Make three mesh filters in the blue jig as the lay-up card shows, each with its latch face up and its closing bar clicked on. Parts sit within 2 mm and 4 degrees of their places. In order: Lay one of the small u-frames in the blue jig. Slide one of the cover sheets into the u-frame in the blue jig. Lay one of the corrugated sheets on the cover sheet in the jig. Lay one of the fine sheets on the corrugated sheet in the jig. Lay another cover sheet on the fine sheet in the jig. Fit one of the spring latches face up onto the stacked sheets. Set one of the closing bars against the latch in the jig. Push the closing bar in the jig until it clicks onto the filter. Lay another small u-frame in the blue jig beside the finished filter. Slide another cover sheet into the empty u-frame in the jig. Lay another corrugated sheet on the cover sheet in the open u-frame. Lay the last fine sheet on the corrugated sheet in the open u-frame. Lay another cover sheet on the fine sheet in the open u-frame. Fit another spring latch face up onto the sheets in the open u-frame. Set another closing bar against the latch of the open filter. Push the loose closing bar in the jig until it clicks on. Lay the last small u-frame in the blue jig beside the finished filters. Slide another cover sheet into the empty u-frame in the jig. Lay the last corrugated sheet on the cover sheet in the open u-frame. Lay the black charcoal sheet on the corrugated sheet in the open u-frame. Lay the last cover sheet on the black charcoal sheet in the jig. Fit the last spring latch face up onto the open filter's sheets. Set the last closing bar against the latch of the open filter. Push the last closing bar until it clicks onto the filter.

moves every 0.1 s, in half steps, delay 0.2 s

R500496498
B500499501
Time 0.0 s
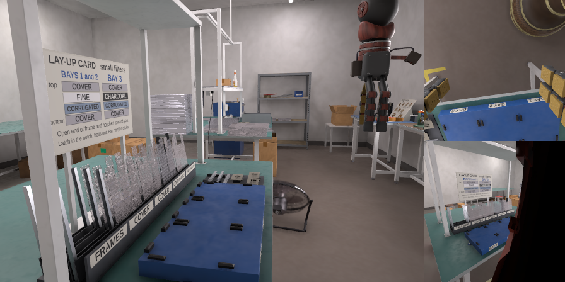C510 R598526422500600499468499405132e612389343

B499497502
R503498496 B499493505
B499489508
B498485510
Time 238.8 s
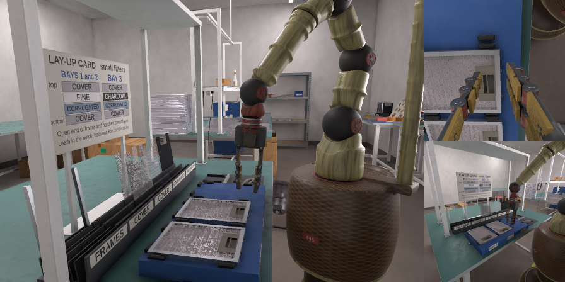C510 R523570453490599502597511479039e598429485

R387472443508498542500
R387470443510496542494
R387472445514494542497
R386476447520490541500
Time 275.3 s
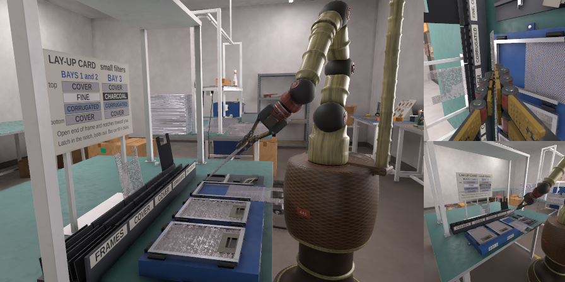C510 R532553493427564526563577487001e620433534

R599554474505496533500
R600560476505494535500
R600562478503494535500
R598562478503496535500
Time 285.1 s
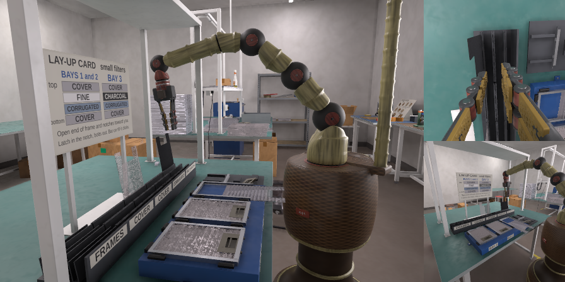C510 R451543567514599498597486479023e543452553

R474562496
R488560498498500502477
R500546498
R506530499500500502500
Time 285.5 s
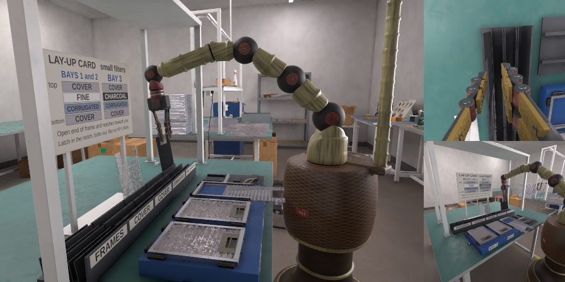C510 R445555566515599498597485479023e537461554

R506514499
hold
hold
hold
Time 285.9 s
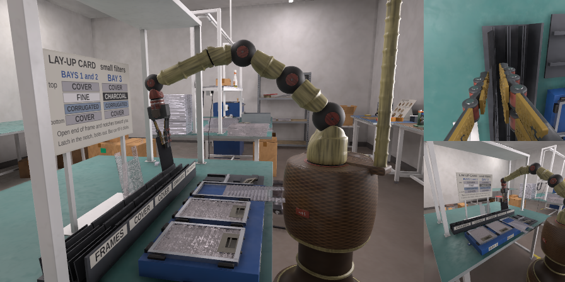C510 R445561566514599497597486479009e536461554

hold
hold
hold
hold
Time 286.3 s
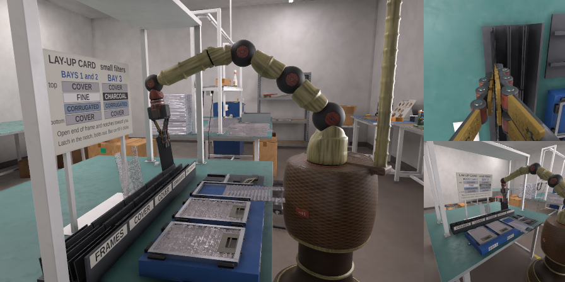C510 R445561566514599497597486479000e536461554

hold
R504494501
hold
hold
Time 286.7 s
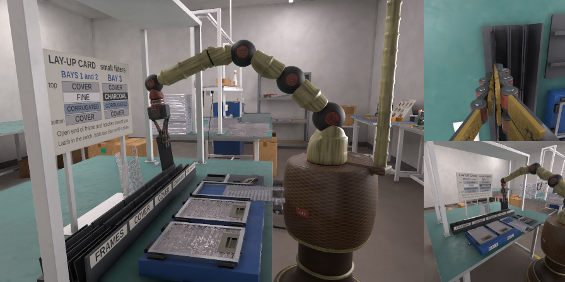C510 R445561566514599497597486479000e536461554

hold
R502486500
R502474500
R500466500
R500466500
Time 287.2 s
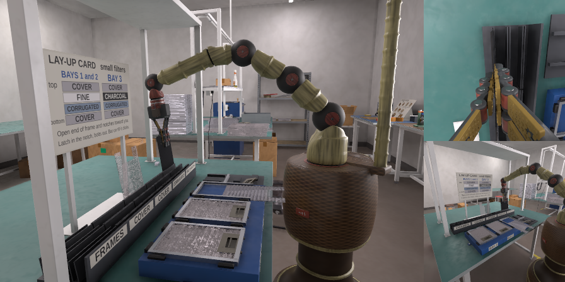C510 R445559566514599497597486479000e537461554

R498462500
R498456502
R498448502
R498444502
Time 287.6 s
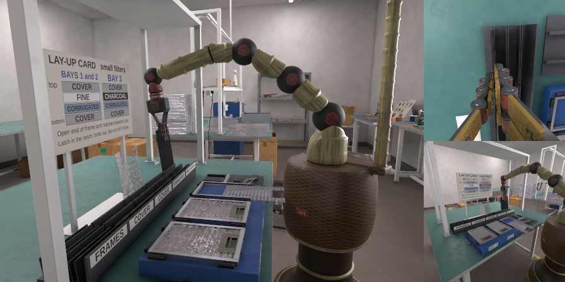C510 R444551566514599497597486479000e537460554

R508436497502500502500
R525436494501500506500
R556452488502500512500
R585476484504500517500
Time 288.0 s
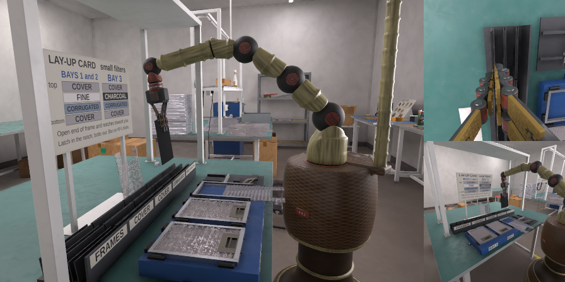C510 R446538566510599498597489479000e541454553

R604488481503500519500
R608490479503500519500
R611492474505500521500
R616494465505500523500
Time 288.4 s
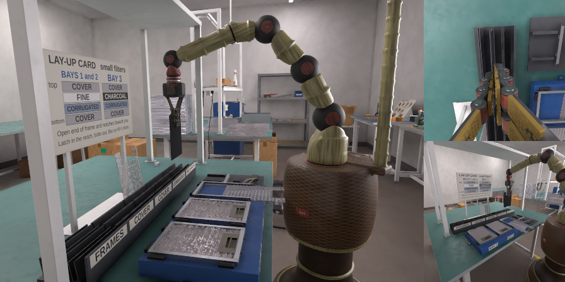C510 R465536562498600500598502479000e566434548

R617496448505500523500
R604500426505500523500
R588506408505500523500
R580510398506500525500
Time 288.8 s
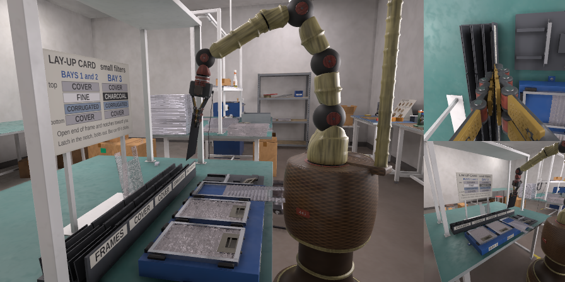C510 R490536548477597506595524480000e597423542

R575514400506500527500
R574518406506502527500
R571520413506502525500
R568522423509502524500
